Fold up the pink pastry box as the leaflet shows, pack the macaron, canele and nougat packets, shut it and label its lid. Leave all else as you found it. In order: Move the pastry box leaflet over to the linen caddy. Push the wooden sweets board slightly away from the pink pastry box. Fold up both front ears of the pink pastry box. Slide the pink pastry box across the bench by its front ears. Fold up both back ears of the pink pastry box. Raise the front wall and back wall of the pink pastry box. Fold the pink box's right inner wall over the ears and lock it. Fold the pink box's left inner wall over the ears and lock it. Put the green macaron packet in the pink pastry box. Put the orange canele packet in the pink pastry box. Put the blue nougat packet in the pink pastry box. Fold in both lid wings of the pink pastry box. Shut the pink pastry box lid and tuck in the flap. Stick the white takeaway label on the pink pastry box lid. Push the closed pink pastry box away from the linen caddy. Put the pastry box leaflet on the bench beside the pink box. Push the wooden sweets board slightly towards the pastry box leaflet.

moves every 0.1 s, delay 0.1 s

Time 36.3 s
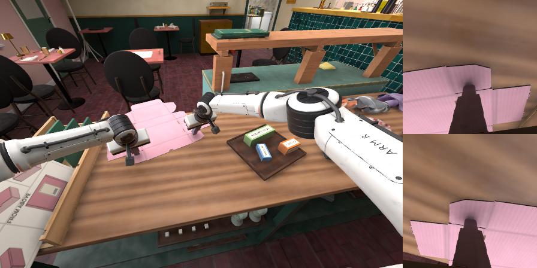C542 R492628396478587543411500454000e560542319 L430627363478588543411500454000e397550278 E488542

R510506464498504499500e521483500 L505506473498504500500
R511506460498504500500e520483499 L506506470498504500500
R512506455497505499500 L506506466497505499500
R513504454498505499500 L507506463496505499500e485497487
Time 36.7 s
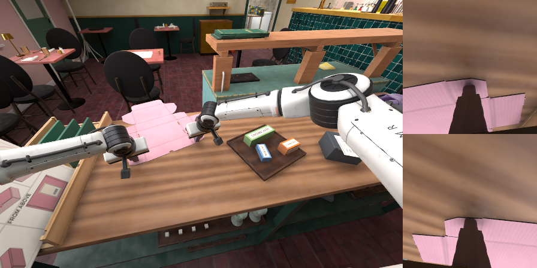C542 R496629383480587544409500458000e567537319 L432628355479587545409500458000e392550275 E488542

R513503451498505499500 L507505462496505500500e486498487
R514503449497506499500 L507503463497506500500e487498487
R514503449497506499500 L507503463497506499500e487498486
R513503450498506500500 L508503463497505499500e489500487
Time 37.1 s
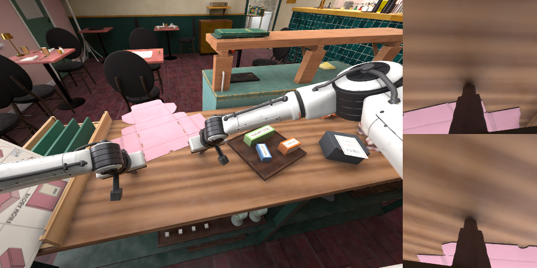C542 R501628364484587546406500466000e575532317 L435628340483587546406500466000e386549268 E488542

R513503450498506500500 L508503463498505500500e490499488
R513503452497505499500 L508503464498505500500e490499488
R512503455497505498500 L507503467497505500500e492502489
R510503458497505499500 L507503469497505500500e493502490
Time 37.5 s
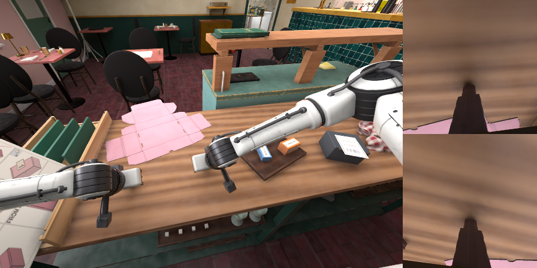C542 R506628344487587547404500474000e580532316 L438628326487587548404500473000e381549263 E488542

R509503462498504499500 L506503472497504500500
R508503467498504499500 L506503476498504500500
R507503473 L505502480498503499500
R505503478497502499500 L504503484498502499500
